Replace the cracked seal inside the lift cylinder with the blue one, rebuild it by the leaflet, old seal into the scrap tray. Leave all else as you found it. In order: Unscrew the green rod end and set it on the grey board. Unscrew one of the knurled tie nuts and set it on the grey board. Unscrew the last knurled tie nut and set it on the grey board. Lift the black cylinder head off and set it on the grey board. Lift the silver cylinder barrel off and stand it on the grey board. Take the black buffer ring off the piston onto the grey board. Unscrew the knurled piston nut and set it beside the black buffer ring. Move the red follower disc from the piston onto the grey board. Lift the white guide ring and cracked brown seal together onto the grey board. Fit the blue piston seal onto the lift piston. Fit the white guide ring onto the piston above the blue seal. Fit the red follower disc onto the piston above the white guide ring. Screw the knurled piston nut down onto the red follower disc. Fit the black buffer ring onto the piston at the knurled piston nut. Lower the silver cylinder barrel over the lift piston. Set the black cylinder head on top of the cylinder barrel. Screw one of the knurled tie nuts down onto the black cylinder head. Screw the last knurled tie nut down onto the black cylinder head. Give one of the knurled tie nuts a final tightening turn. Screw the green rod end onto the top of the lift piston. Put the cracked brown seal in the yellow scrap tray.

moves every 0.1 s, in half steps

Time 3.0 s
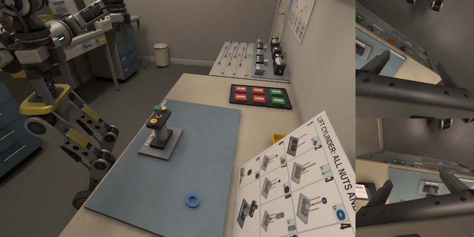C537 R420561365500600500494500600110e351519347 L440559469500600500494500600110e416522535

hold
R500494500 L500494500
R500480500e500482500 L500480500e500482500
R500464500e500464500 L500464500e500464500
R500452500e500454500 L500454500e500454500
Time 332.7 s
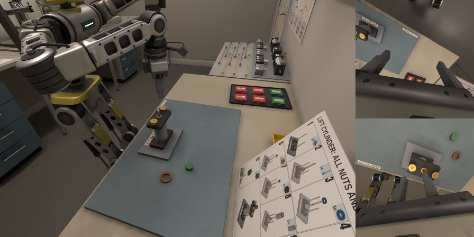C537 R485581392500600500527500404035e428540350 L479545457500600500506500600110e463506525

R504534511500482500500
R501530504
R500518500
hold
hold
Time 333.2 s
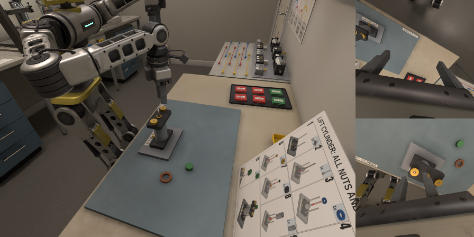C537 R485587393500600500535500406035e428542351 L479545457500600500506500600110e463507525

hold
R500510500502486500500
R500522500502476500500
R500536500500482500500
R500544500
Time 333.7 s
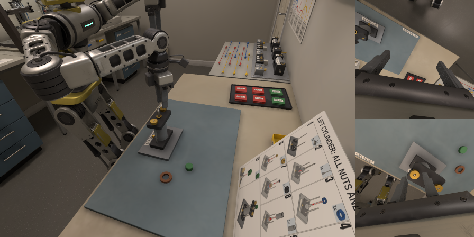C537 R485593393500600500545500411035e428544351 L479545457500600500506500600110e463507525

R500538500
R500524500
R500510500
R500504500
hold
hold
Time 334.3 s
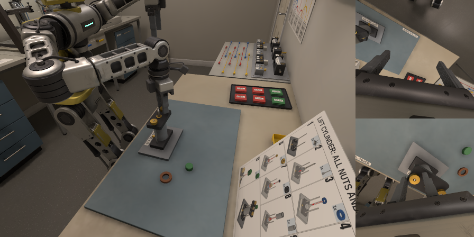C537 R485597393500600500545500411035e428546351 L479545457500600500506500600110e463507525

R500500500500500500464
hold
hold
hold
R500500500500504500500
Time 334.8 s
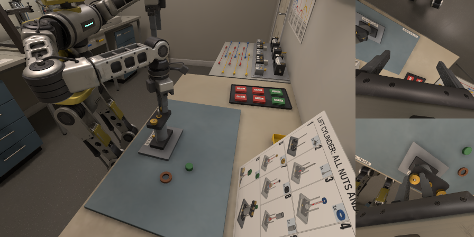C537 R485597393500600500545500411024e428546351 L479545457500600500506500600110e463507525

R500500500500518500500
R500500500500536500500
R500500500500554500500
R500500500500562500500
R500500500500564500500e500496500
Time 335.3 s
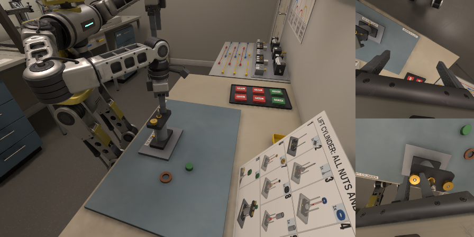C537 R485597393500600500507500400023e427546351 L479545457500600500506500600110e463507525

R500500500500566500500
R500500500500566500500
R500500500500566500500
R500500500500560500500
R500500500500550500500
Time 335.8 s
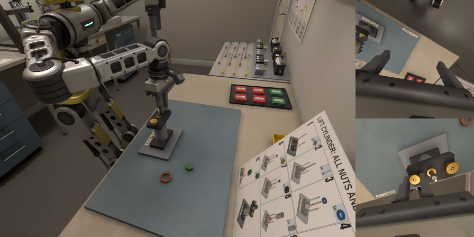C537 R485597393500600500453500412024e427546351 L479545457500600500506500600110e463506526

R500500500500530500500
hold
hold
R500500500500502500512
hold
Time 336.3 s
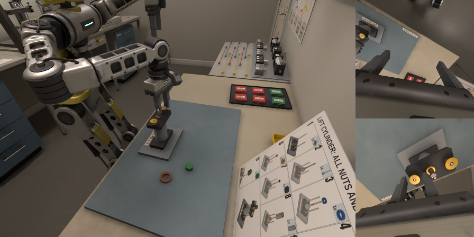C537 R485597393500600500446500416036e427546351 L479545457500600500506500600110e463506526

hold
hold
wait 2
R500486500
R500470500
R500450500
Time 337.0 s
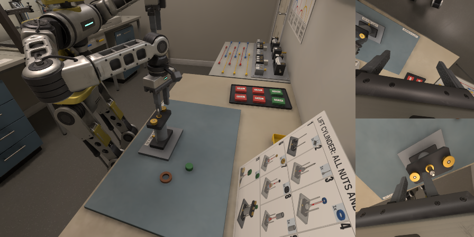C537 R485593393500600500445500416036e428545351 L479545457500600500506500600110e463506526

R503438496500496502500
R512440480500480500500
R521454461500462500503
R532480437500438500500
R541502422500420500504
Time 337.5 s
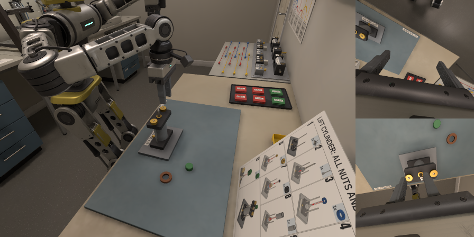C537 R490582385500600500470500405039e428541350 L479545457500600500506500600110e463506526

R544524419500412500500
R543536425500410500500
R537550432500410500500
R535562435500410498503
R531574441498410498500
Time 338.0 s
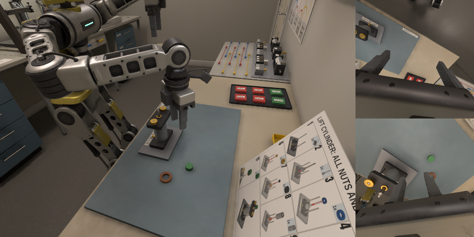C537 R501594364499600501556501417043e430543352 L479545457500600500506500600110e463506526

R531582445498412498500
R528584448498412498500
R525584452500416498500
R519580465500438500500
R512574478498464500503
